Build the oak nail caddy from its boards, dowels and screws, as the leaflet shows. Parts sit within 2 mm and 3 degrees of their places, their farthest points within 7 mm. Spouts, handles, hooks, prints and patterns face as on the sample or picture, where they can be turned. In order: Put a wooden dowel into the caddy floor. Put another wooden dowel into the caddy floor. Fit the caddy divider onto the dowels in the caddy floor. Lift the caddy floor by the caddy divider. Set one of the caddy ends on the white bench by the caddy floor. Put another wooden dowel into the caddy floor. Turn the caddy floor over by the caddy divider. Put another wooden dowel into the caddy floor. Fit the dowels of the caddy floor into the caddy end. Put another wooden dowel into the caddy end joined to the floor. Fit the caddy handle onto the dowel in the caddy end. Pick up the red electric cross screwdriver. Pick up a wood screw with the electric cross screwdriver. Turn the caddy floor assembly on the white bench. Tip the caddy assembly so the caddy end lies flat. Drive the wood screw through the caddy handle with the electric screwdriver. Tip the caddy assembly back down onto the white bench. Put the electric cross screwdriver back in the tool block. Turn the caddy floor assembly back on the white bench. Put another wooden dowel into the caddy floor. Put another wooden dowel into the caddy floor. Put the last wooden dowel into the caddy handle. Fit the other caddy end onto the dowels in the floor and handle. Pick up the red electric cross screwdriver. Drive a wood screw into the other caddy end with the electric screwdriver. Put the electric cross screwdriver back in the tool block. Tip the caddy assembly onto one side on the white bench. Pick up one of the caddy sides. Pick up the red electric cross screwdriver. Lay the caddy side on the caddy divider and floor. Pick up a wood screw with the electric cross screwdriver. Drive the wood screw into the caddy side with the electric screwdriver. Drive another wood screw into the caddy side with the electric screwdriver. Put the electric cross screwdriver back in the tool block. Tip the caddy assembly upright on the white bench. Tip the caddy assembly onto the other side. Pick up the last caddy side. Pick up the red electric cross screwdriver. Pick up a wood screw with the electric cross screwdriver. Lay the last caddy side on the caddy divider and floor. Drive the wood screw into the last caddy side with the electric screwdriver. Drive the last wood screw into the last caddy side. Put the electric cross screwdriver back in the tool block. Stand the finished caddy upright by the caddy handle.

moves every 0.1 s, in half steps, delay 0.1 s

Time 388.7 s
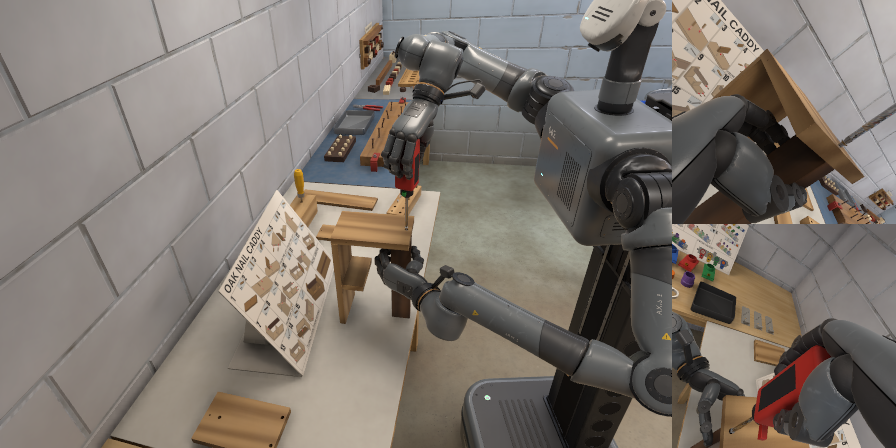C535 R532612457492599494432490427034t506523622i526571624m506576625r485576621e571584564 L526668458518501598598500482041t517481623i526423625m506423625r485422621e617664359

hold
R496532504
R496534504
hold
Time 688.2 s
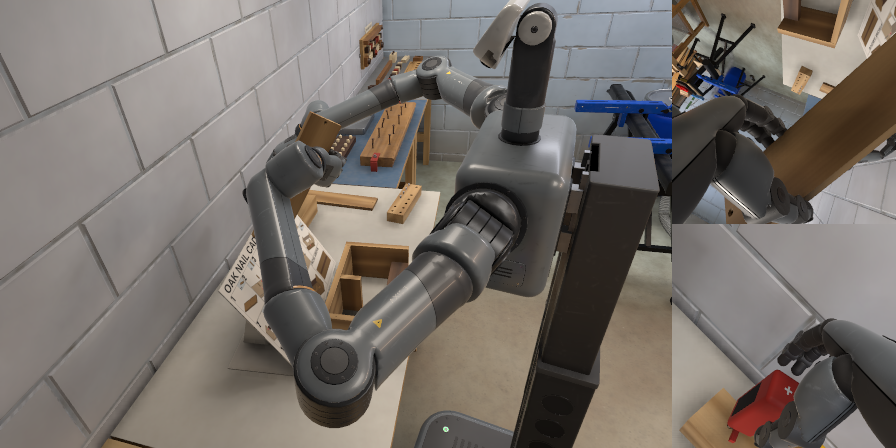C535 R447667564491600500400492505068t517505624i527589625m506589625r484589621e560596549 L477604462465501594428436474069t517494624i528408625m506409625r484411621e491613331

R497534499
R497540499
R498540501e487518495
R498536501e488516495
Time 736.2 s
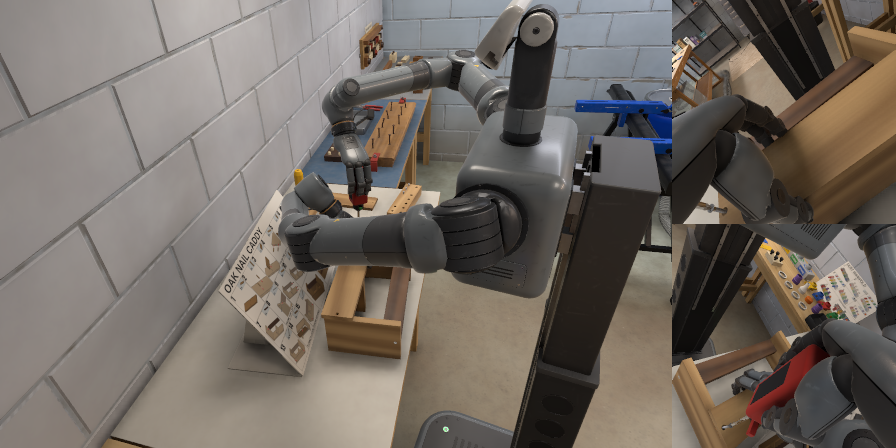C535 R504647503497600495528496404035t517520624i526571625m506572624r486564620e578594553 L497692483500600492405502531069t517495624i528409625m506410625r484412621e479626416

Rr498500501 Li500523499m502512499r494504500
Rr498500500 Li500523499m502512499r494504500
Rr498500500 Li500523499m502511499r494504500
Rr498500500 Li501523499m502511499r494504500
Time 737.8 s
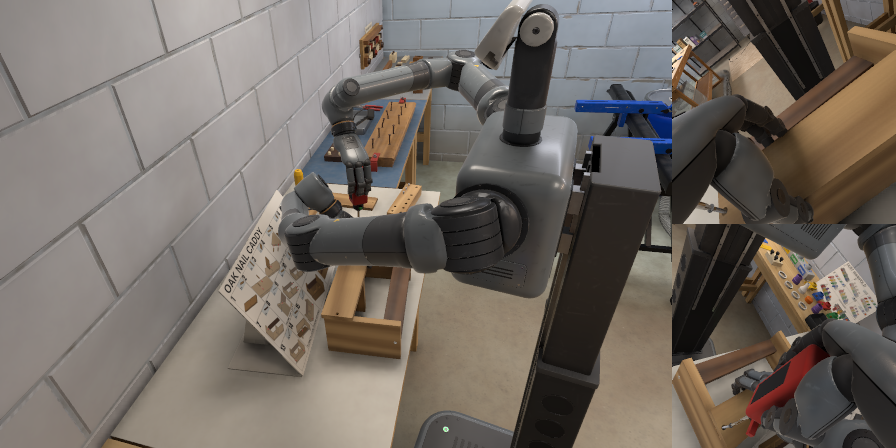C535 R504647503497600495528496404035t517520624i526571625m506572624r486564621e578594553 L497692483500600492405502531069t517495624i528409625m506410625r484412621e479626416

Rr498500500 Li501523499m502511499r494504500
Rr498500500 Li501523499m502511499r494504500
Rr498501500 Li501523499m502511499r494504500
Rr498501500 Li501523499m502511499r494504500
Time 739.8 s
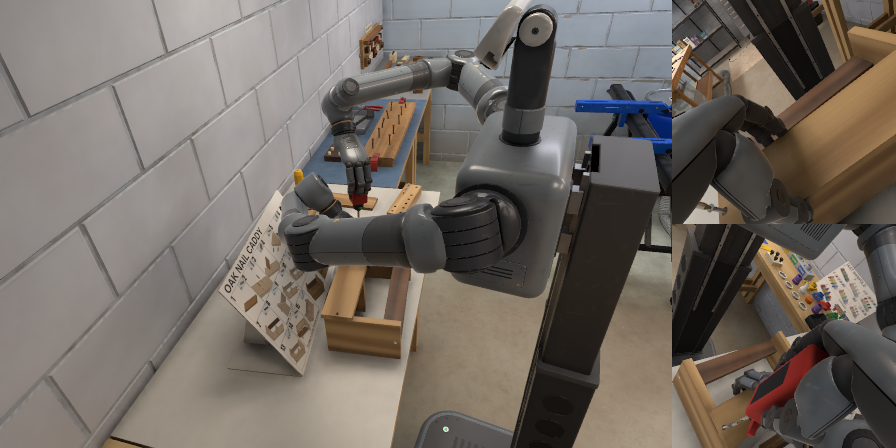C535 R504647503498600495528496404035t517520624i526571625m506572624r486564621e578594553 L497692483500600492405502531069t517495624i528409625m506410625r484411621e479626416

R500500500r498500500 Li501523499m502512499r494504500
Rr498500500 Li501523499m502512499r494504500
Rr498500500 Li501523499m502512499r494504500
Rr498500500 Li501523499m502512499r494504500
Rr498500500 Li501523499m502512499r494504500
Rr498500500 Li501523499m502512499r494504500
Rr498500500 Li501523499m502512499r494504500
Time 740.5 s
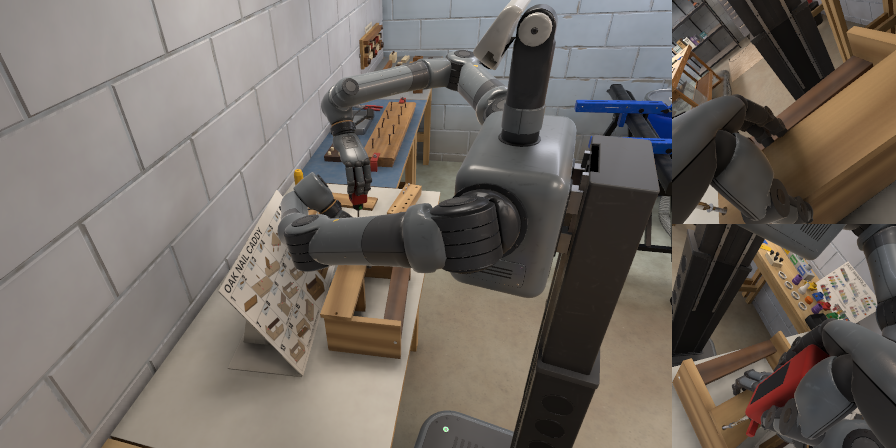C535 R504647503498600495528496404035t517520624i526571625m506572624r486564621e578594553 L497692483500600492405502531069t517495624i528409625m506410625r484411621e479626416

Rr498500500 Lt503463494i501523499m502512499r494504500
R503498501r498500500 Li501523499m502512499r494504500
Rr498500500 Li501523499m502512499r494504500
R503496501r498500500 Li501523499m502512499r494504500
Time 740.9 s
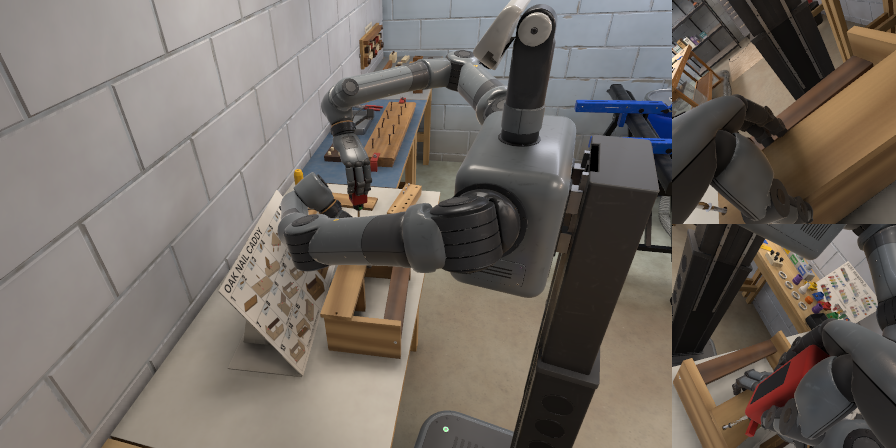C535 R504647503498600496528496404035t517520624i526571625m506572624r486564621e578594553 L497692483500600492405502531069t517495624i528409625m506410625r484411621e479626416

R503496501r498500500 Li501523499m502512499r494504500
R503498501r498500500 Li501523499m502512499r494504500
Rr498500500 Li501523499m502512499r494504500
Rr498500500 Li501523499m502512499r494504500
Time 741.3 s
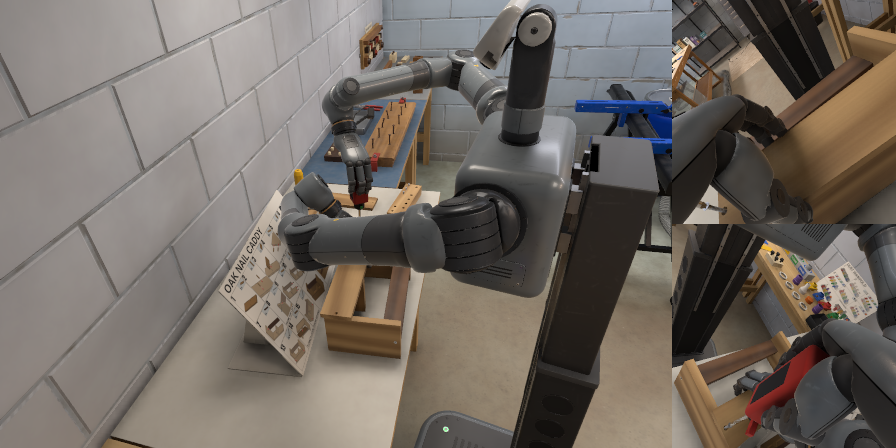C535 R504647504498600495528496404035t517520624i526571625m506572624r486564621e578593553 L497692483500600492405502531069t517495624i528409625m506410625r484411621e479626416

Rr498500500 Li501523499m502512499r494504500
Rr498500500 Li501523499m502512499r494504500
Rr498500500 Li501523499m502512499r494504500
Rr498500500 Lt504463494i501523499m502512499r494504500
Rr498500500 Li501523499m502512499r494504500
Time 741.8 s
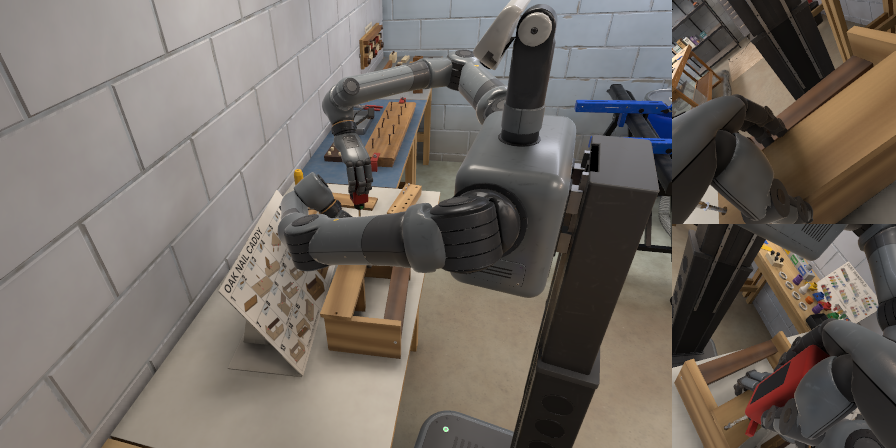C535 R504647504498600496528496404035t517520624i526571625m506572624r486564621e578593553 L497692483500600492405502531069t516495624i528409625m506410625r484411621e479626416

R499500498r498500500 Li501523499m502512499r494504500
R498502496r498500500 Li501523499m502512499r494504500
R500504496r498500500 Li501523499m502512499r494504500
R500504496r498500500 Li501523499m502511499r494504500
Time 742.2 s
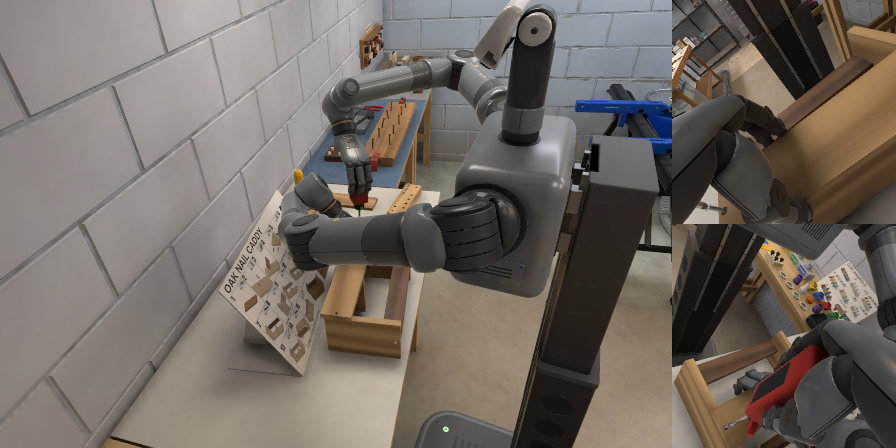C535 R504647503498600496528496404035t517520624i526571625m506572624r486564621e578594553 L497692483500600492405502531069t517495624i528409625m506410625r484411621e479626416

R500504496r498500500 Li501523499m502511499r494504500
R501506497r498500500 Li501523499m502511499r494504500
R504504498r498500500 Li501523499m502512499r494504500
R505504502r498500500 Li501523499m502512499r494504500
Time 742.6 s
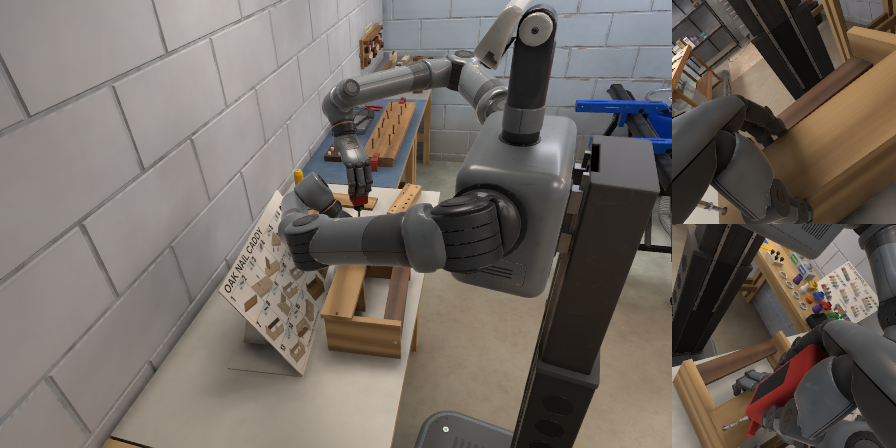C535 R504647503498600496528497404035t517520624i526571625m506572624r486564621e578594553 L497692483500600492405502531069t517495624i528409625m506410625r484411621e479626416

R503504505r498500500 Li501523499m502512499r494504500
R501504506r498500500 Li501523499m502511499r494504500
R499504507r498500500 Li501523499m502511499r494504500
R496504506r498500500 Li501523499m502511499r494504500
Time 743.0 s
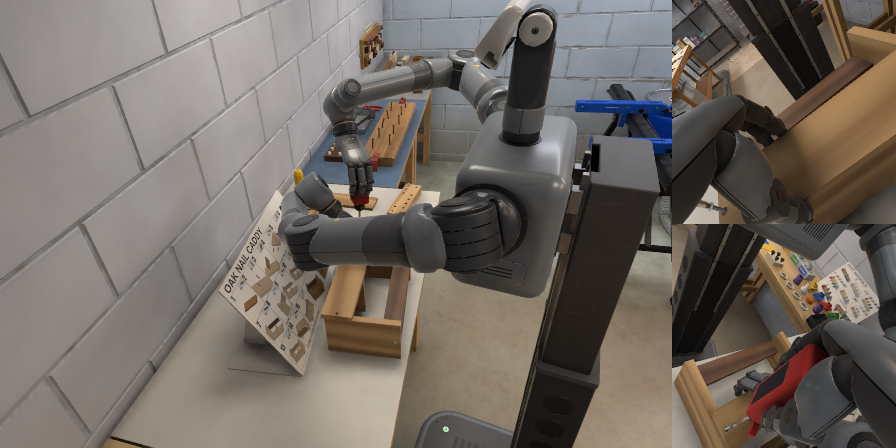C535 R505647503497600495529496404035t517520624i526571625m506572624r486564621e579594553 L497692483499600492405502531069t517495624i528409625m506410625r484411621e479626416

R495504504r498500501 Li501523499m502512499r494504500
R494504501r498500501 Li501523499m502512499r494504500
R495504498r498500500 Li501523499m502511499r494504500
R496504497r498500500 Li501523499m502511499r494504500
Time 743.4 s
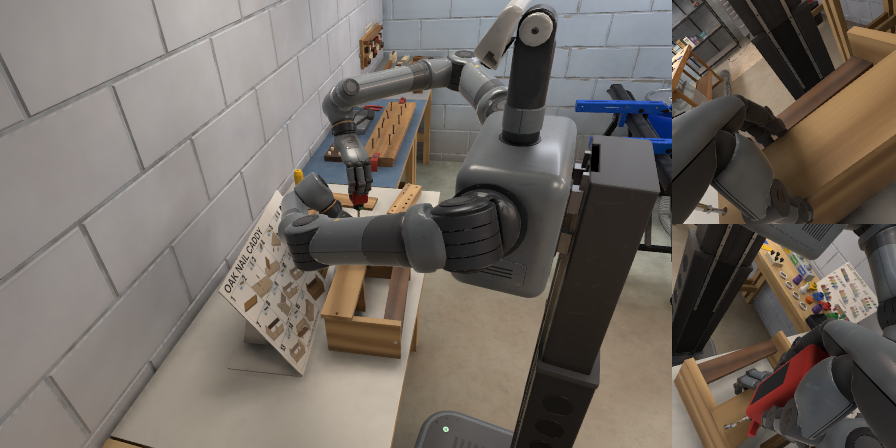C535 R504647504497600495529496404035t517520624i526571625m506572624r486564621e578594553 L497692483499600492405502531069t517495624i528409625m506410625r484412621e479626416

R498504496r498500500 Li501523499m502511499r494504501
R501504497r498500500 Li501523499m502512499r494504501
Rr498500500 Li501523499m502511499r494504500
R502506499r498500500 Li501523499m502511499r494504500
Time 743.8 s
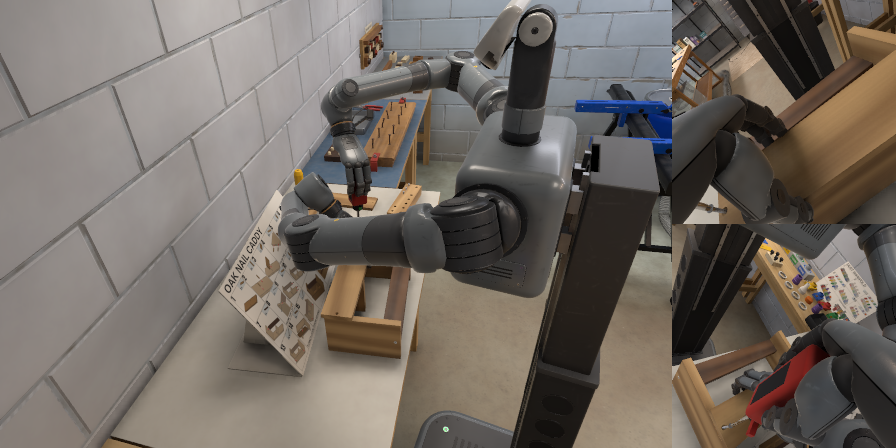C535 R504647503498600495529496404035t517520624i526571625m506572624r486564621e577594553 L497692483500600492405502531069t517495624i528409625m506410625r484411621e479626416

R503508501r498500500 Li501523499m502511499r494504500
R504510503r498500500 Li501523499m502512499r494504500
R502510504r498500500 Li501523499m502511499r494504500
Rr498500500 Li501523499m502511499r494504500
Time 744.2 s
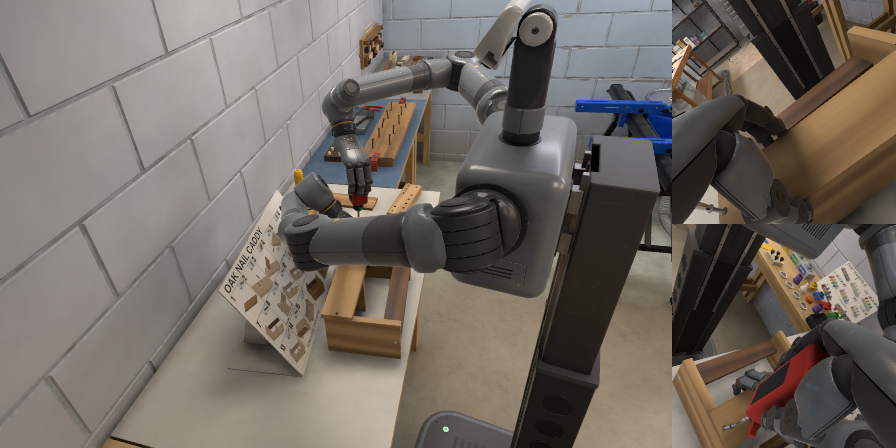C535 R504647503497600496529497404035t517520624i526571625m506572624r486564621e578594553 L497692483500600492405502531069t517495624i528409625m506410625r484412621e479626416

R499512503r498500500 Li501523499m502511499r494504500
Rr498500500 Li501523499m502511499r494504500
Rr498500500 Li501523499m502511499r494504500
Rr498500500 Lt503463494i501523499m502511499r494504500
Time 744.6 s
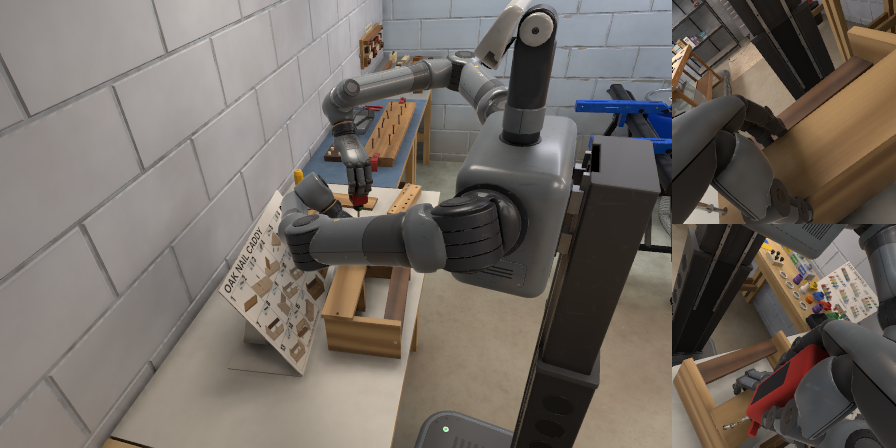C535 R504647503497600495529496404035t517520624i526571625m506572624r486564621e578594553 L497692483500600492405502531069t517495624i528409625m506410625r484412621e479626416

Rr498500500 Li501523499m502511499r494504500
Rr498500500 Li501523499m502511499r494504500
Rr498500500 Li501523499m502511499r494504500
Rm500480493r498500500 Li501523499m502511499r494504500
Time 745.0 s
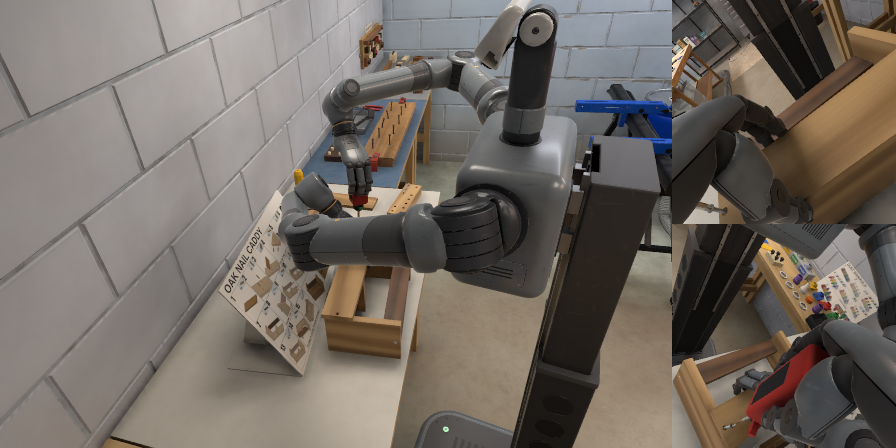C535 R504647503497600495529496404035t517520624i526571625m506572624r486564621e578594553 L497692483499600492405502531069t517495624i528409625m506410625r484412621e479626416

Rt507552474m500481494r500499500 Li501523499m502511499r494504500
Li501523499m502511499r494504500
Li501523499m502511499r494504500
Li501523499m502511499r494504500
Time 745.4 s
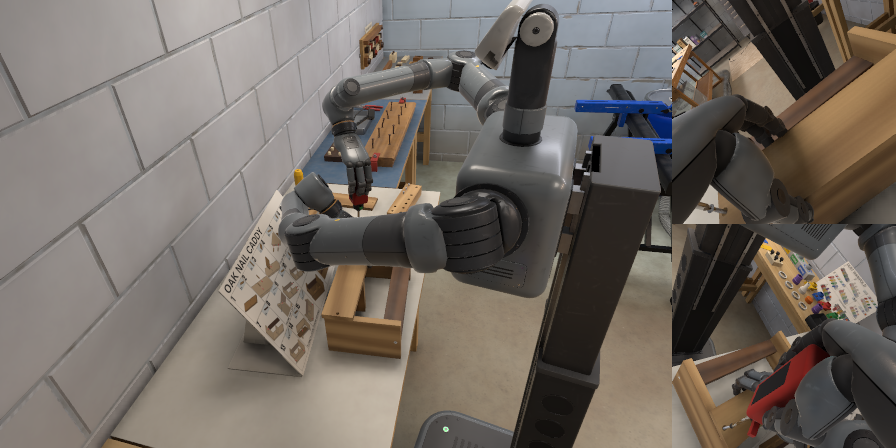C535 R504647503497600495528496404035t515520623i526571625m506572625r486564621e578594553 L497692483500600492405502531069t517495624i528409625m506410625r484412621e480626416

Li501523499m502511499r494504500
Li501523499m502511499r494504500
Li501523499m502511499r494504500
Li501523499m502511499r494504500
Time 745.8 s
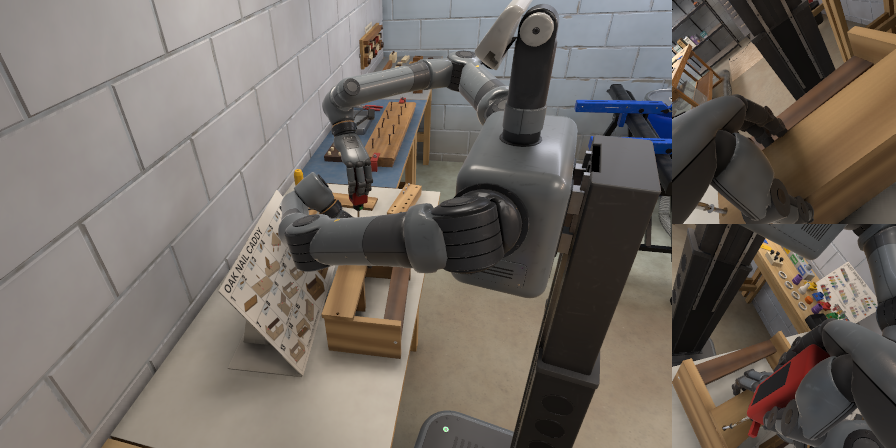C535 R504647503497600495528496404035t515520623i526571625m506572625r486564621e578594553 L497692483500600492405502531069t517495624i528409625m506410625r484412621e480626416

Li501523499m502511499r494504500
Li501523499m502511499r494504500
Li501523499m502511499r494504500
Li501523499m502511499r494504500
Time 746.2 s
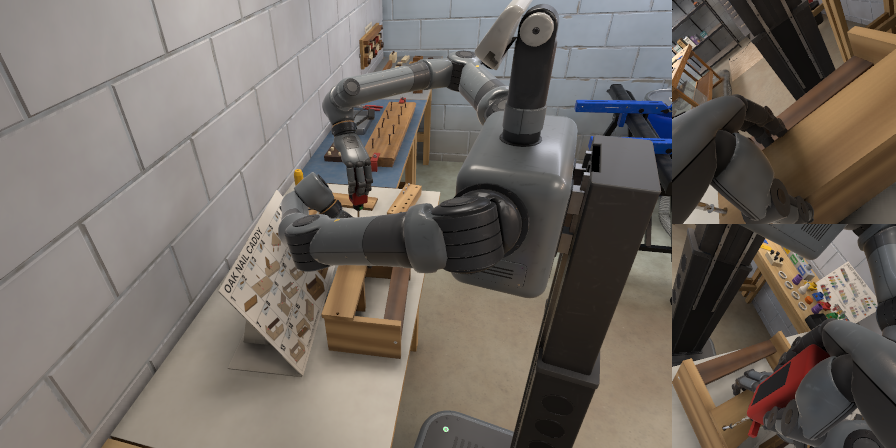C535 R504647503497600495528496404035t515520623i526571625m506572625r486564621e578594553 L497692483500600492405502531069t517495624i528409625m506410625r484412621e479626416

Lt502463494i501523499m502511499r494504500
Li501523499m502511499r494504500
Li501523499m502511499r494504500
Rt510552474m500480493 Li501523499m502511499r494504500
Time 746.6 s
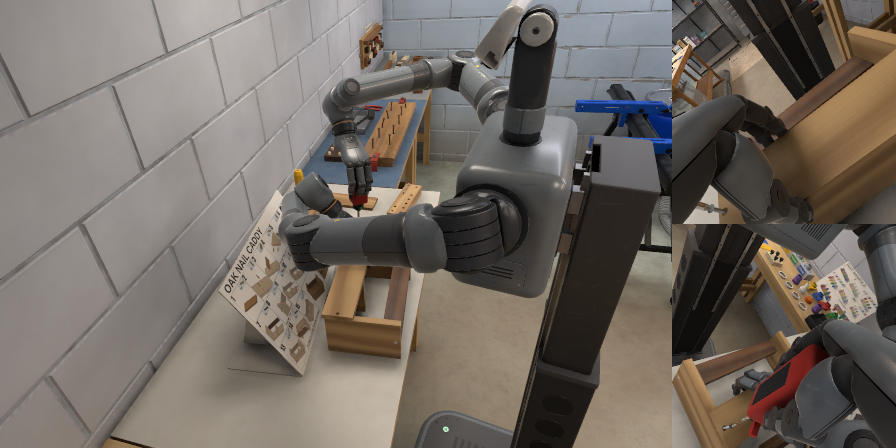C535 R504647503497600495528496404035t515520623i526571625m506572625r486564621e578594553 L497692483500600492405502531069t517495624i528409625m506410625r484412621e479626416

Li501523499m502511499r494504500
Li501523499m502511499r494504500
Li501523499m502511499r494504500
Li501523499m502511499r494504500
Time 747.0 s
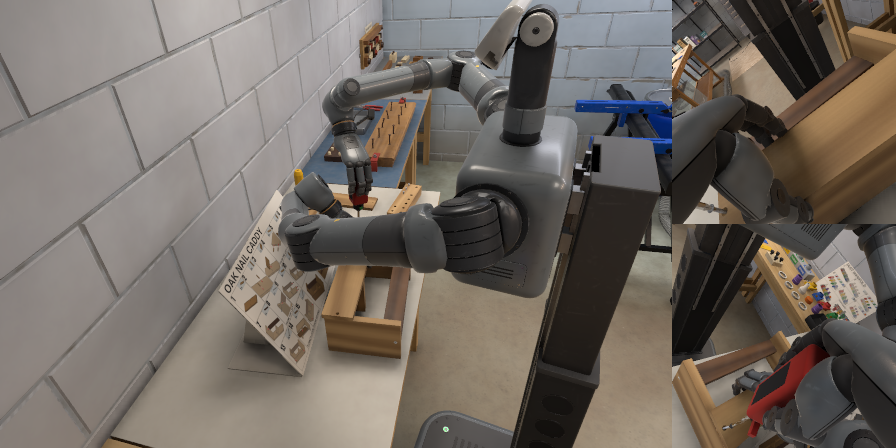C535 R504647503497600495528496404035t516520623i526571625m506572625r486564621e578594553 L497692483500600492405502531069t517495624i528409625m506410625r484412621e479626416

Li501523499m502511499r494504500
Li501523499m502511499r494504500
Li501523499m502511499r494504500
Li501523499m502511499r494504500
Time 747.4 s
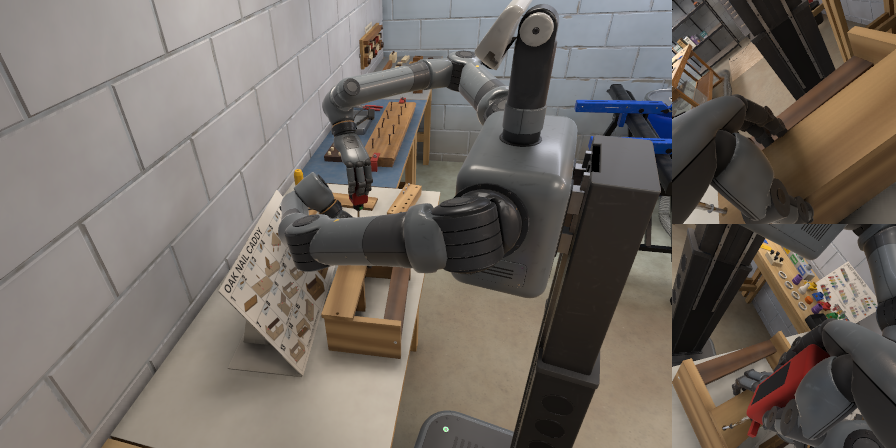C535 R504647503497600495528496404035t516520623i526571625m506572625r486564621e578594553 L497692483500600492405502531069t517495624i528409625m506410625r484412621e479626416

Li501523499m502511499r494504500
Li501523499m502511499r494504500
Li501523499m502511499r494504500
Li501523499m502511499r494504500
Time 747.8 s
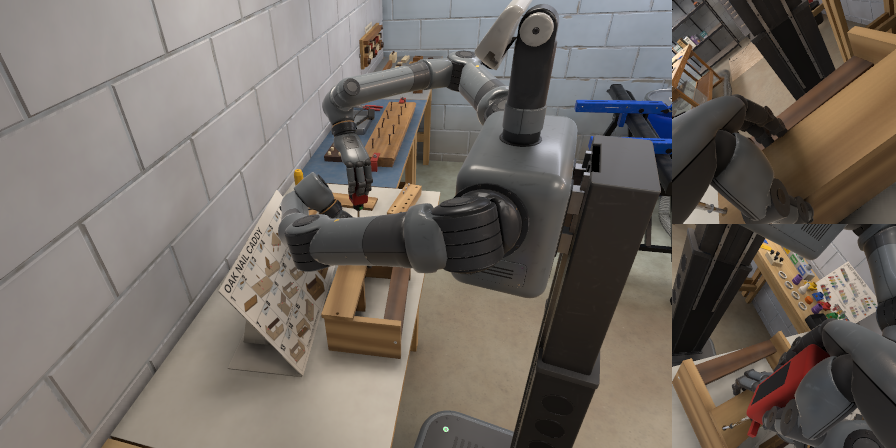C535 R504647503497600495528496404035t516520623i526571625m506572625r486564621e578594553 L497692483500600492405502531069t517495624i528409625m506410625r484412621e479626416

Li501523499m502511499r494504500
Li501523499m502511499r494504500
R499514503 Li501523499m502511499r494504500
R499512503 Li501523499m502511499r494504500
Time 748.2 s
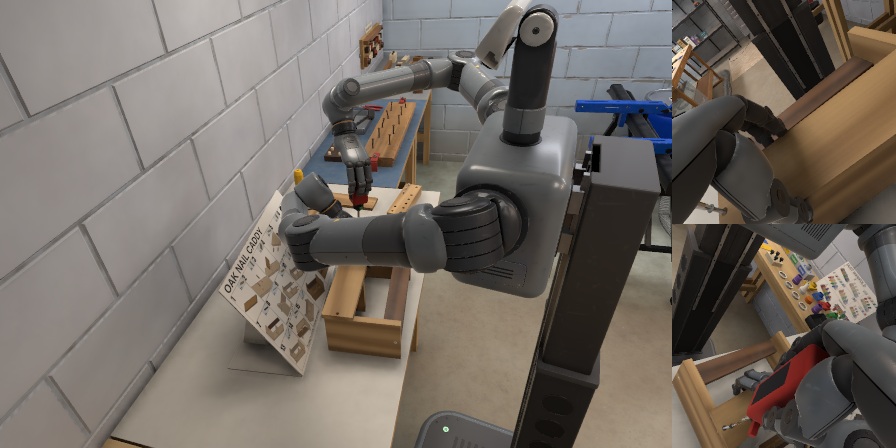C535 R504647503497600495528496404035t516520623i526571625m506572625r486564621e578594553 L497692483500600492405502531069t517495624i528409625m506410625r484412621e479626416

R499508503t510552474 Li501523499m502511499r494504500
R501504502 Li501523499m502511499r494504500
R501500502 Li501523499m502511499r494504500
Li501523499m502511499r494504500
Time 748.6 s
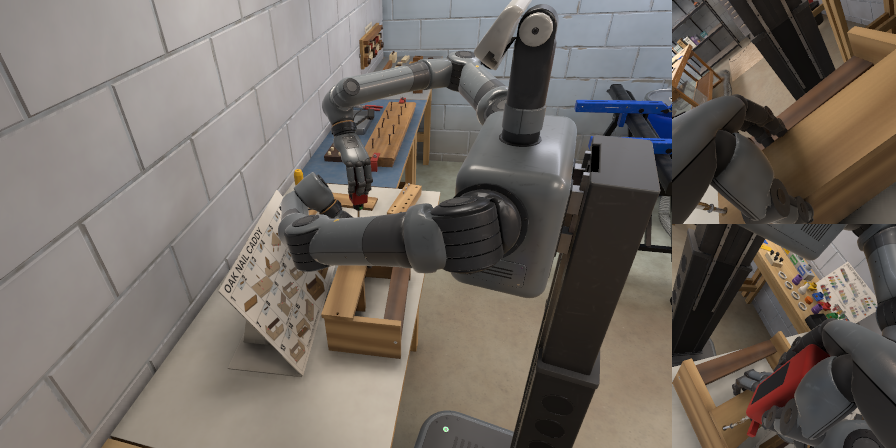C535 R504647503497600495528496404035t517520624i526571625m506572625r486564621e578594553 L497692483500600492405502531069t517495624i528409625m506410625r484412621e479626416

R500498500 Li501523499m502512499r494504500
R500498500 Li501523499m502512499r494504500
Li501523499m502512499r494504500
Li501523499m502511499r494504500
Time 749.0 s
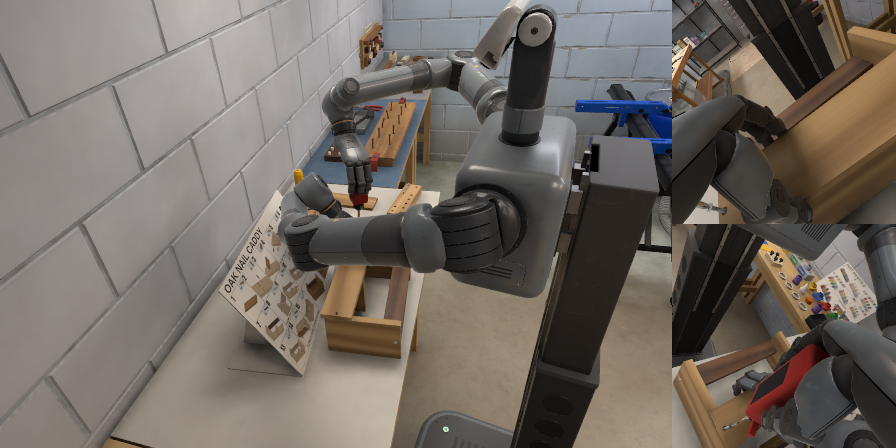C535 R504647503498600495528496404035t517520624i526571625m506572625r486564621e578594553 L497692483500600492405502531069t517495624i528409625m506410625r484411621e479626416

Li501523499m502511499r494505500
Li501523499m502512499r494505500
Lt503463494i501523499m502512499r494505500
R503500501 Li501523499m502512499r494504500
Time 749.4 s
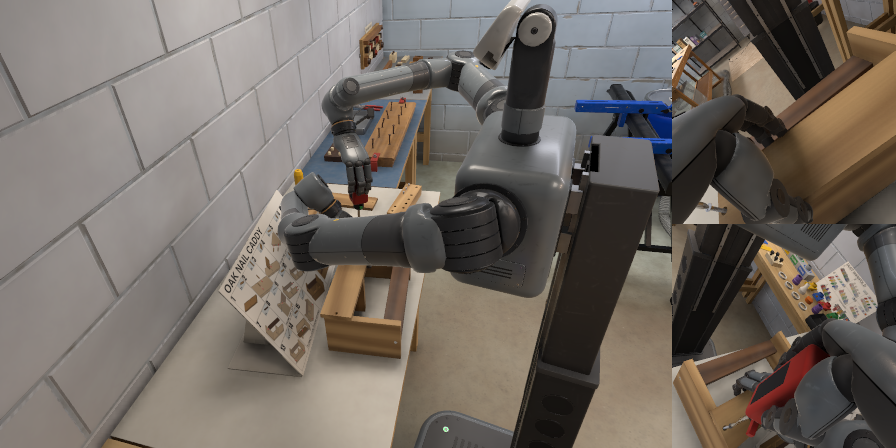C535 R504646503498600495528496404035t517520624i526571625m506572625r486564621e578594553 L497692483500600492405502531069t516495624i528409625m506410625r484411621e479626416

R504500503 Li501523499m502511499r494504500
R504502503 Li501523499m502511499r494505500
R503504501 Li501523499m502512499r494505501
R503506501 Li501523499m502512499r494505501
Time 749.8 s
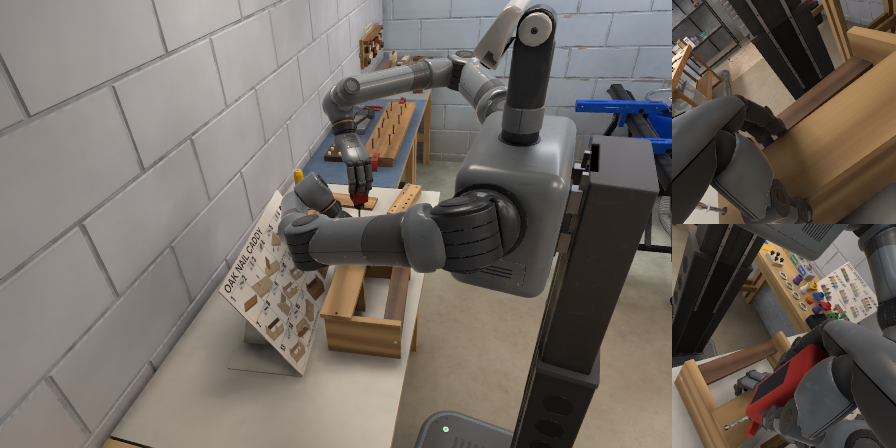C535 R505647504498600495528496404035t517520624i526571625m506572625r486564621e579594553 L497692483500600492405502531069t517495624i528409625m506410625r484411621e479626416

R503506501e504494500 Li501523499m502511499r494504500
R503508501 Li501523499m502511499r494504500
Li501523499m502511499r494504500
Li501523499m502511499r494504500
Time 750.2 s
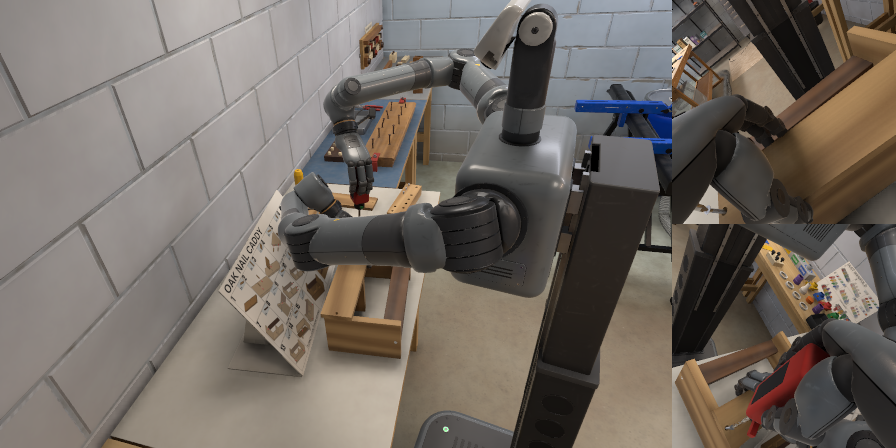C535 R505647504497600496529497404035t517520624i526571625m506572625r486564621e579593553 L497692483500600492405502531069t517495624i528409625m506410625r484411621e479626416

Li501523499m502511499r494504500
Li501523499m502512499r494504500
Lt504463494i501523499m502512499r494504500
Li501523499m502512499r494504500
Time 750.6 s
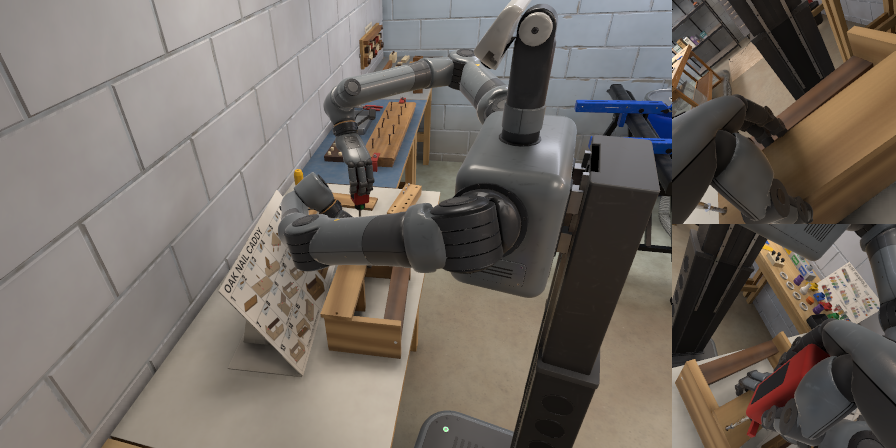C535 R505647504497600495529496404035t517520624i526571625m506572625r486564621e579593553 L497692483500600492405502531069t516495624i528409625m506410625r484411621e479626416

Li501523499m502511499r494504500
Li501523499m502511499r494504500
Li501523499m502511499r494504500
Li501523499m502512499r494504500
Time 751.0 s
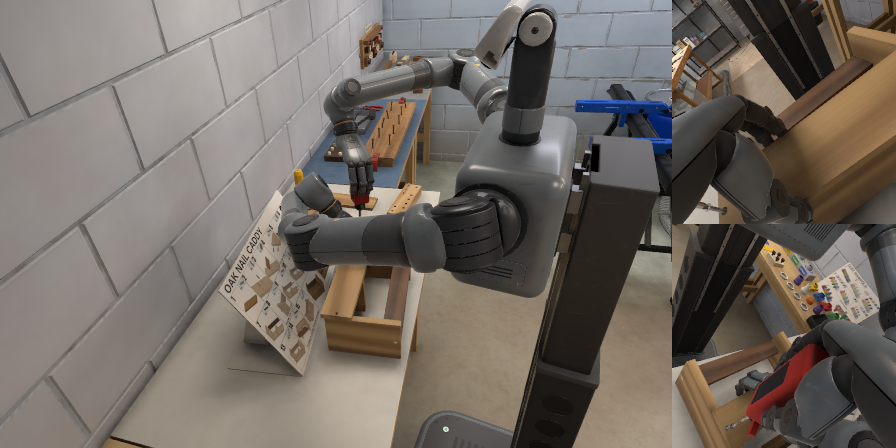C535 R505647504497600495529496404035t517520624i526571625m506572625r486564621e579593553 L497692483500600492405502531069t517495624i528409625m506410625r484411621e479626416

Li501523499m502512499r494504500
Li501523499m502511499r494504500
Li501523499m502511499r494504500
Li501523499m502511499r494504500
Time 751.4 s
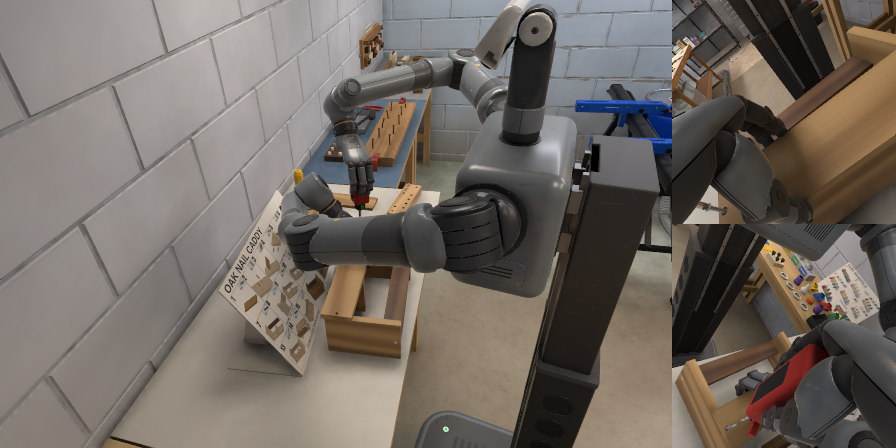C535 R505647504497600495529496404035t517520624i526571625m506572625r486564621e579593553 L497692483500600492405502531069t517495624i528409625m506410625r484411621e479626416

Li501523499m502512499r494504500
Li501523499m502512499r494504500
Li501523499m502511499r494504500
Li501523499m502511499r494504500
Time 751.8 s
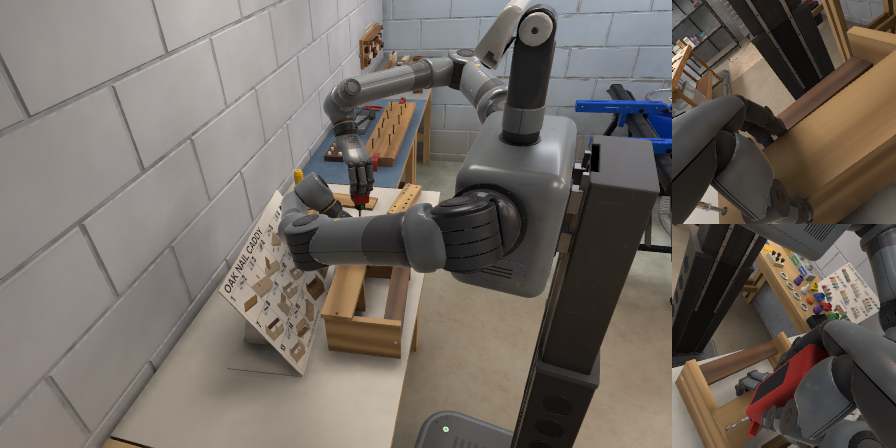C535 R505647504497600495529496404035t517520624i526571625m506572625r486564621e579593553 L497692483500600492405502531069t517495624i528409625m506410625r484411621e479626416

Li501523499m502511499r494504500
Li501523499m502512499r494504500
Li501523499m502512499r494504500
Li501523499m502511499r494504500
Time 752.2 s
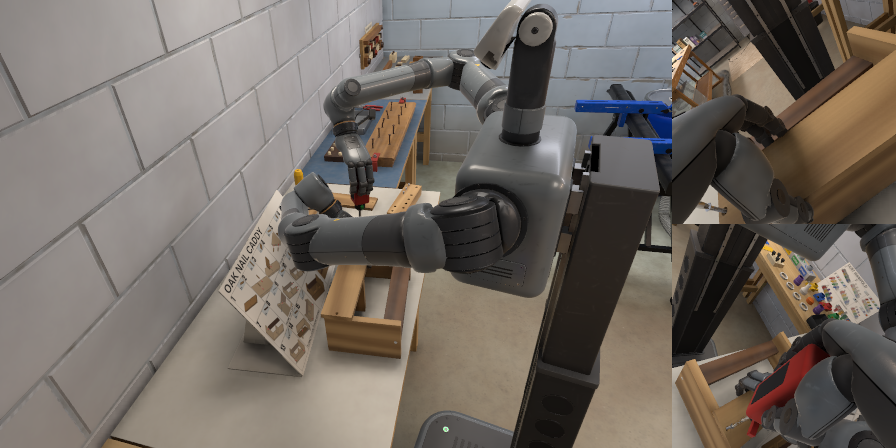C535 R505647504497600495529496404035t517520624i526571625m506572625r486564621e579593553 L497692483500600492405502531069t517495624i528409625m506410625r484412621e479626416

Li501523499m502511499r494504500
Li501523499m502511499r494504500
Li501523499m502512499r494504500
R499504503 Li501523499m502512499r494504500
Li501523499m502511499r494504500
R501506502 Li501523499m502511499r494504500
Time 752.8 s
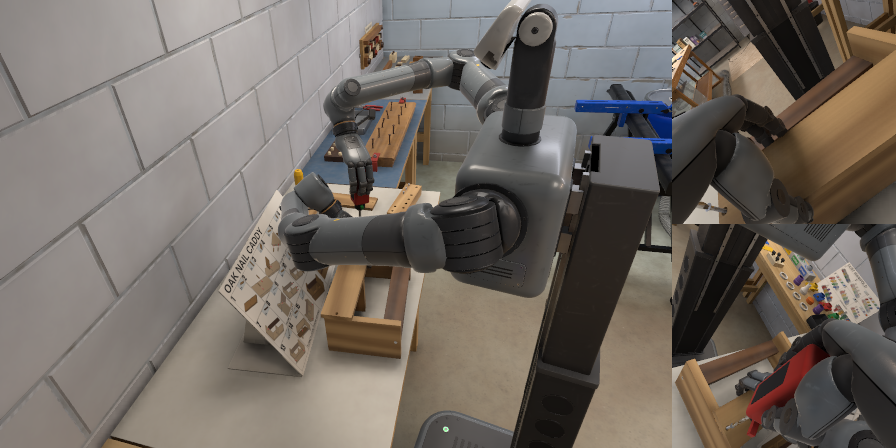C535 R505647504497600495529496404035t517520624i526571625m506572625r486564621e579593553 L497692483500600492405502531069t517495624i528409625m506410625r484412621e479626416

R501508502 Li501523499m502511499r494504500
Li501523499m502511499r494504500
R499510503 Li501523499m502511499r494504500
R499512503 Li501523499m502511499r494504500
Li501523499m502511499r494504500
